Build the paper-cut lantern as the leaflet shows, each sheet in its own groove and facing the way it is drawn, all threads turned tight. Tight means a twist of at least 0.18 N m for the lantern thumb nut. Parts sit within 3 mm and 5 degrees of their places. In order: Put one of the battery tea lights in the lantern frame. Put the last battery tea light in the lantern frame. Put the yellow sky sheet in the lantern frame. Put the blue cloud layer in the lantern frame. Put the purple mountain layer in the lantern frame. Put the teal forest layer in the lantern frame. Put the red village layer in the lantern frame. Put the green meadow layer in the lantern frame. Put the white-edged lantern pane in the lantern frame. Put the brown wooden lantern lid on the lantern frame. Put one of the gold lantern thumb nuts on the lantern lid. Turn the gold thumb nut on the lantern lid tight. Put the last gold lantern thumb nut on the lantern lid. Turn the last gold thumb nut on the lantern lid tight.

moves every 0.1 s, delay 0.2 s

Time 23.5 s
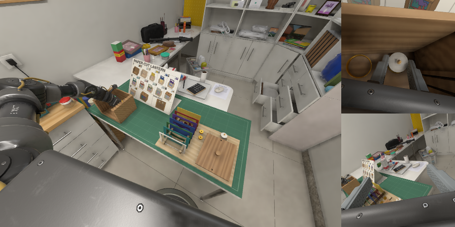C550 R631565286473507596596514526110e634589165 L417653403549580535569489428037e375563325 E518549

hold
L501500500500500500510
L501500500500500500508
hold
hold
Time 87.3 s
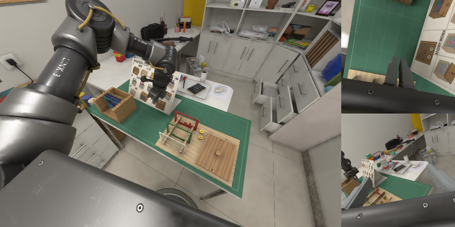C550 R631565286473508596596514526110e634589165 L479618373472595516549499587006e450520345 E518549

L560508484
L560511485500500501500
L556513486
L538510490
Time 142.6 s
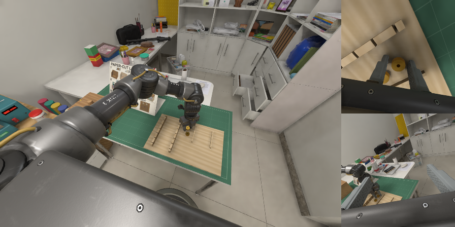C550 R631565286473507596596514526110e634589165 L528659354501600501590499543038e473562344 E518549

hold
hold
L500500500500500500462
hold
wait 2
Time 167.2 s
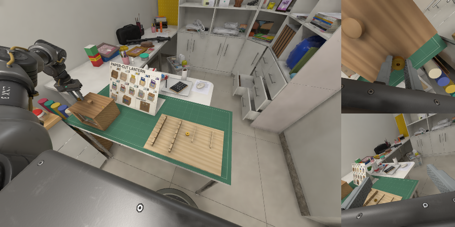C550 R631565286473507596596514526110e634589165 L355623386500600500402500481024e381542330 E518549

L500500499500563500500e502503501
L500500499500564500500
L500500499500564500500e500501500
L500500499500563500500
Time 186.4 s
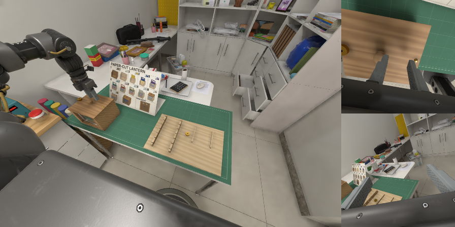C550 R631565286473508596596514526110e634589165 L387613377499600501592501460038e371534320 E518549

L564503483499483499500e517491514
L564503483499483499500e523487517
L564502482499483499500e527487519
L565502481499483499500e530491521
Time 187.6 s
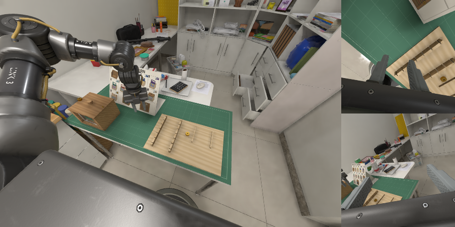C550 R631565286473508596596514526110e634589165 L460618357500600500596500528038e403527340 E518549

L558527484500483499500
L557527484500483499500
L556527485500483499500
L556527485500483500500
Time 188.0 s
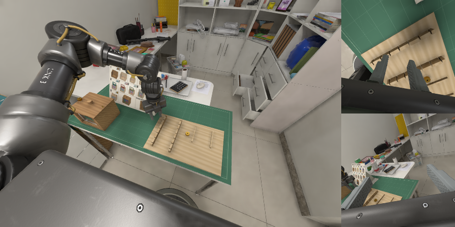C550 R631565286473508596596515526110e634588165 L482628351500600500588500548038e424532348 E518549

L557528484500483500500e560522501
L557528484500483500500
L557527485500483499500
L556527484500483499500
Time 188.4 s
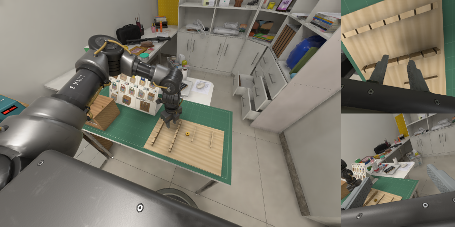C550 R631565286473508596596514526110e634588165 L501637346499600499577501564038e447541350 E518549

L552526486500485499500
L535517490501490500500
L517508495
hold
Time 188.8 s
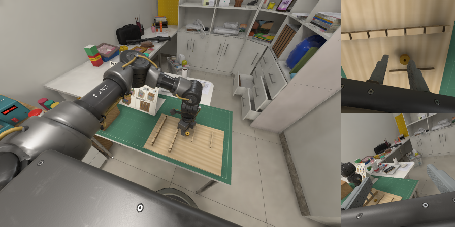C550 R631565286473508596596514526110e634588165 L524648340500600499559501580038e467551347 E518549

L499500500500500499500
hold
L500504504
L500512511
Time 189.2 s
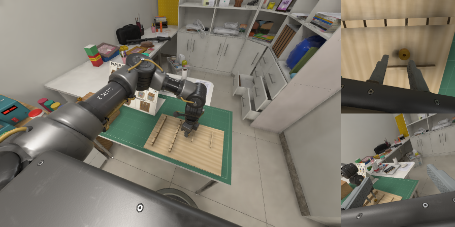C550 R631565286473507596596514526110e635588165 L526649339500600500558500582038e472553345 E518549

L500520513
L499523509
L500519503
L500511500
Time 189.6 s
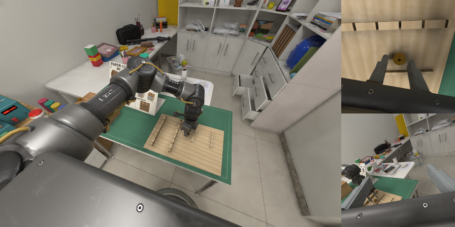C550 R631565286473507596596514526110e634588165 L526653342500600500558500582038e472556345 E518549

hold
hold
hold
L499500500500500500462
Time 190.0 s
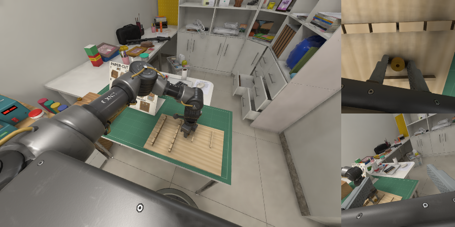C550 R631565286473507596596514526110e634588165 L526658343500600500558500582038e472560345 E518549

hold
hold
hold
hold
hold
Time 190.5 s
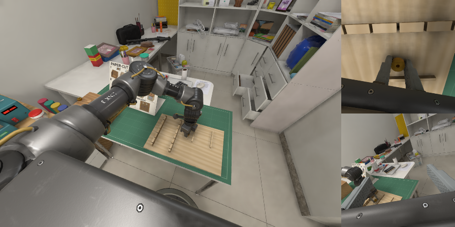C550 R631565286473507596596514526110e634588165 L526658343500600500558500582025e472560345 E518549

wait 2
L500477500500491500500e496484502
L496455500500483500500e490469505
Re500500501 L484444504500478499500e476461509
L467453506500477500500e464462510
L453466510499477500500e454469510
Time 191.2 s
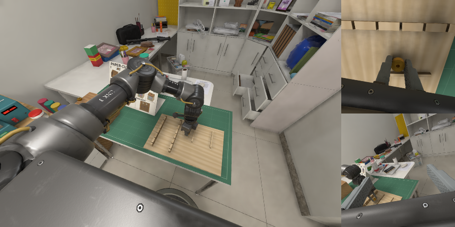C550 R631565286473508596596514526110e634588165 L526651343501600500549500587025e471555345 E518549

L444477512499477500500e446478509
L440484514499477500500
L439485514500477500500e441484503
L440486513500478501500e444480499
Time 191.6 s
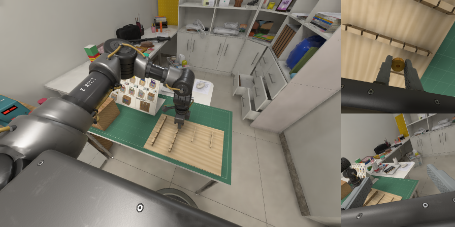C550 R631565286473507596596514526110e634589165 L511637346501600500522500598025e455543349 E518549

L440485512500478501500e444480495
L439485512499477501500e442486492
L440486513499477500500
L439485514499477500500
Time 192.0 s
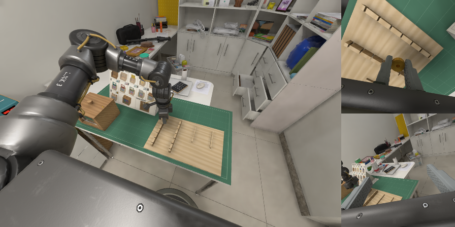C550 R631565286473507596596514526110e634589165 L488631351501600501492499600025e432537350 E518549

L439486513500477500500
L440485513500477500500
L440485513500477501500e450488477
L440485513500478501500e455485475
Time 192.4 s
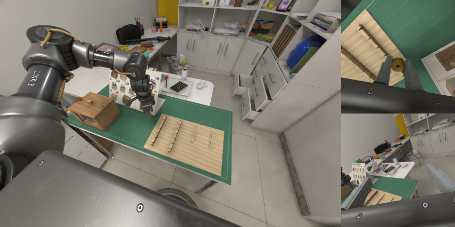C550 R631565286473507596596514526110e634589165 L468626355501600500467501594025e410534344 E518549

L440485513500478501500e458488474
L441486512500477500500e460497474
L440486513500477500500e461500473
L439486513500477500500
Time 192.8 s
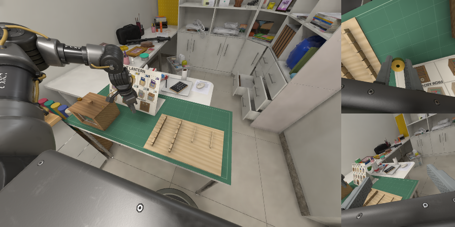C550 R631565286473507596596514526110e634589165 L446621360501600500441500581025e392530335 E518549

L440486513500478501500
L440486513500477501500
L441488513500477501500e480497480
L445497512500477501500e485498484
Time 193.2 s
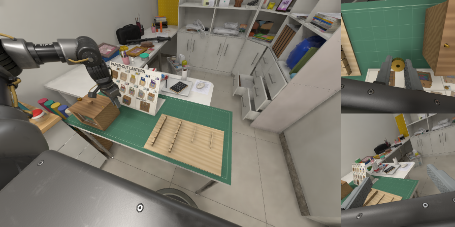C550 R631565286473507596596514526110e634589165 L423616365501600500420501560025e378531325 E518549

L453506511500479501500e489502489
L471509506500486501500
L487505504
hold
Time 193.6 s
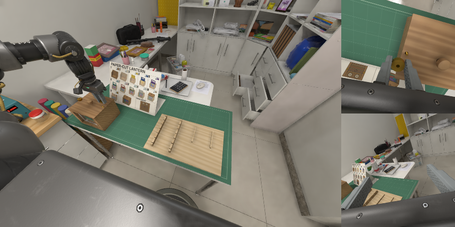C550 R631565286473507596596514526110e634589165 L400614370501600500405501530025e371532319 E518549

hold
hold
hold
L500506498
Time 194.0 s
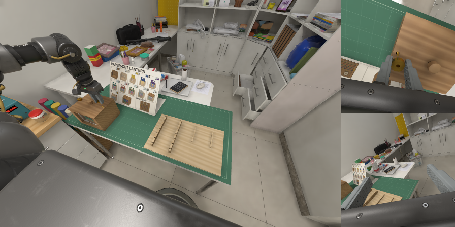C550 R631565286473507596596514526110e634589165 L397615371500600500403500525025e370533318 E518549

L500512496
L500515496
L501513498
L501509500
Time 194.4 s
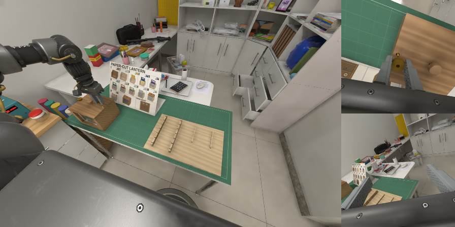C550 R631565286473508596596514526110e634589165 L397617370500600500403500525025e370534318 E518549

L500507500
L500504501
L500503500
L500503500
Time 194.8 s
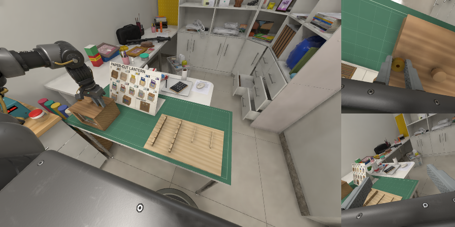C550 R631565286473508596596514526110e634589165 L397621370500600500403500525025e370536318 E518549

L500504500
L500505500
L500505499
hold
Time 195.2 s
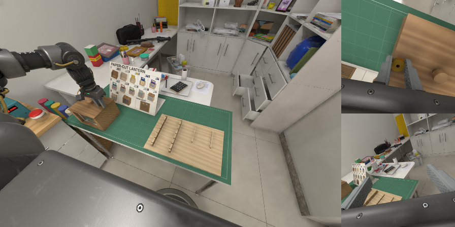C550 R631565286473507596596514526110e634589165 L397622370500600500403500525025e370536319 E518549

hold
hold
L501501499500522500500
L501501500500544500500e502495501
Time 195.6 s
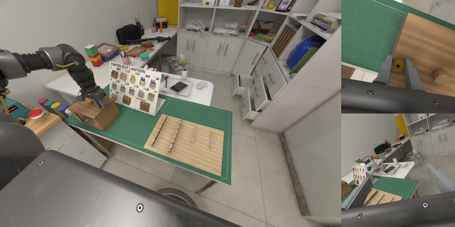C550 R631565286473508596596514526110e634589165 L397624370500600500403500525025e370537319 E518549

L501501500500560500500
L501501500500563500500
L501501499500564500500
L502501499500563500500
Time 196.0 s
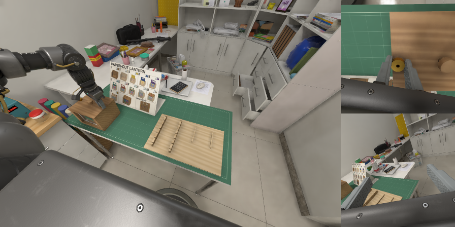C550 R631565286473507596596514526110e634589165 L397624370500600501423500564025e370535319 E518549

L502501499500562500500
L502501499500563500500
L502501499500563500500
L502501499500564500500e500504501
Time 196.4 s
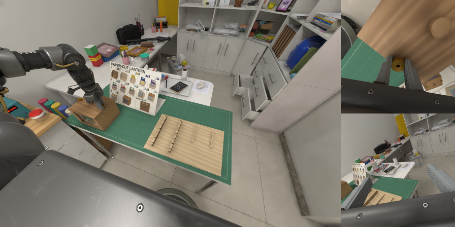C550 R631565286473508596596514526110e634589165 L397624370500600501483499599025e371535319 E518549

L502501498500563500500
L502501498500564500500
L502501498499563500500
L501501498499563500500
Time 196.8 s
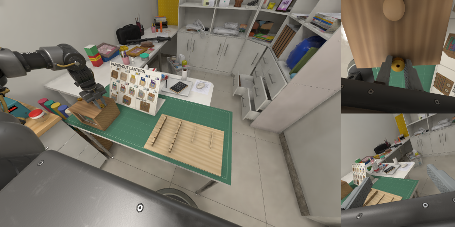C550 R631565286473508596596514526110e634589165 L397624371500600501567499574025e370535319 E518549

L501501498499563500500
L501501498500563500500
L500501498500563500500
L500501498500563501500e500504501
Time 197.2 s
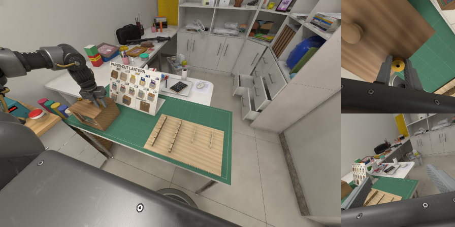C550 R631565286473508596596514526110e634589165 L397624371500600500600500502025e371535319 E518549

L500501499500563501500
L499501499500562501500
L499501499500564500500
L499501500500563500500
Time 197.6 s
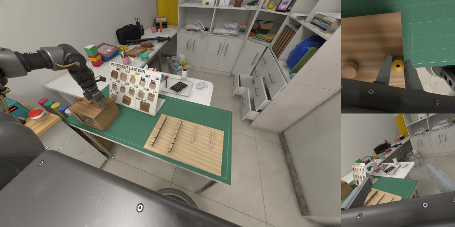C550 R631565286473508596596514526110e634589165 L397624371500600500571500430025e371535319 E518549

L499501500500563500500
L499501501500559500500
L498501501500541500500
hold
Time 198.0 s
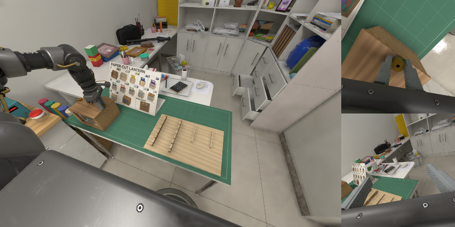C550 R631565286473507596596514526110e634589165 L397624371500600500498500400025e371535319 E518549

hold
hold
L498501501500500501510
L498501502500500501509
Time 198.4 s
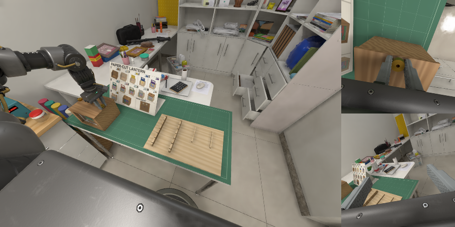C550 R631565286473507596596515526110e634589165 L397624370501600500463500407025e371534320 E518549

hold
hold
L501500499500496500500
L501500499501478500500
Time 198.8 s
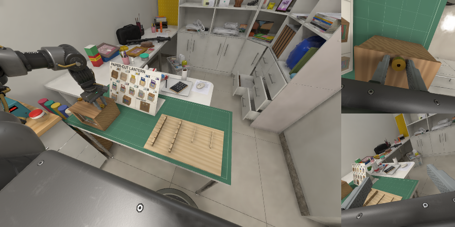C550 R631565286473508596596514526110e634589165 L397624371500600500463500407034e371534320 E518549

L500500499500458500500
L499500500500443500500
L500499501500439500500
L500500500500440500500
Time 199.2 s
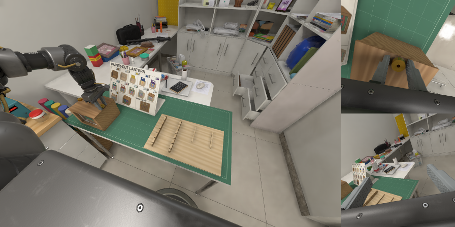C550 R631565286473507596596514526110e634589165 L397624371500600500486500401034e371535320 E518549

L500499500500439500500
L500500499500439500500e499502499
L500500500500439500500
L500500500500440500500
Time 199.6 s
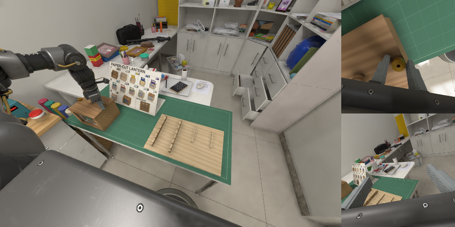C550 R631565286473507596596514526110e634589165 L397624371500600500560500420034e370538319 E518549

L500499500500439500500
L500499500500440500500
L500500500500440500500e500500500
L500500500500440500500
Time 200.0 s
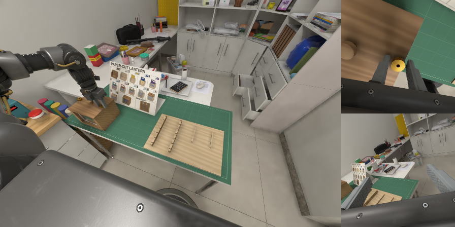C550 R631565286473508596596514526110e634589165 L397624371500600500599500487034e370539319 E518549

L500500500500439500500
L500500500500439500500
L500500500500440500500
L500499500500439500500e500499500
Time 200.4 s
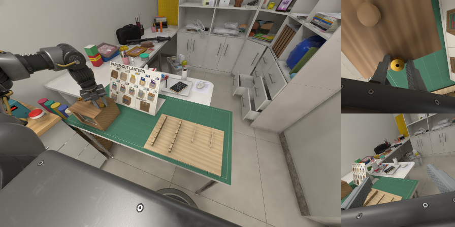C550 R631565286473507596596514526110e634589165 L397624371500600500580500561034e370539319 E518549

L500500499500440500500e501494500
L500499500500439500500
L500500500500439500500
L500499500500439500500
